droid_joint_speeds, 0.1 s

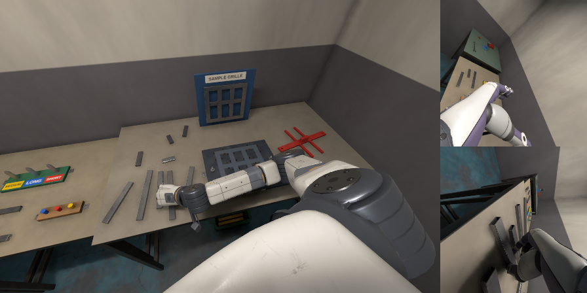R joints 33 39 -77 115 -7 -54 8, 486 -72 13, 64 -26 -73, 38 92 0, 8, tips 15 31 124, 15 64 125, 6 44 72, -10 40 64, -21 39 58. L joints 44 26 -22 135 2 -97 130, 572 183 463, 85 -51 -10, -48 -85 20, 96, tips 15 12 123, 21 -106 124, 4 -106 125, -13 -107 122, -28 -104 102. Torso joints 783. Base. Head -37 48. Camera 113 -47 643, 54 -40 -74, -60 -80 0

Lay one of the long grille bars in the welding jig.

[0.09, 0.07, 0.00, 0.13, 0.15, -0.01, -0.10, 1.00, 0.000, 0.000, 0.000, 0.000, 0.000, 0.000, 0.001, 0.002, -0.021, 0.000, 0.000, -0.021, 0.000, 0.010, -0.016, 0.00, 0.00, 0.00, 0.00, 0.00, 0.00, 0.00, 0.00, 0.000, 0.000, 0.000, 0.000, 0.000, 0.000, 0.000, 0.000, 0.000, 0.000, 0.000, 0.000, 0.000, 0.000, 0.000, 0.000, 0.000, 0.000, 0.00, 0.00, 0.00]
